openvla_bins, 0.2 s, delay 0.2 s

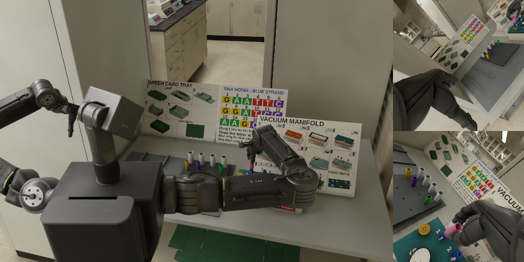R 222 114 1407, -1 85 53, -2 -53 85, 19, tips 12 23 105, 21 54 106, 6 55 105, -8 33 51, -16 31 48. L -419 -11 1261, 4 86 50, -46 46 -76, 81, tips 13 10 103, 18 -89 104, 3 -90 105, -11 -90 102, -24 -88 86. Base. Camera 1780, -4 -86 -50

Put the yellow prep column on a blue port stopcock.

97 123 144 127 119 120 109 128 128 128 128 128 128 128 128 128 128 128 129 128 128 128 128 128 128 128 128 128 255 128 128 128 128 128 128 128 128 128 128 128 128 128 128 128 128 128 128
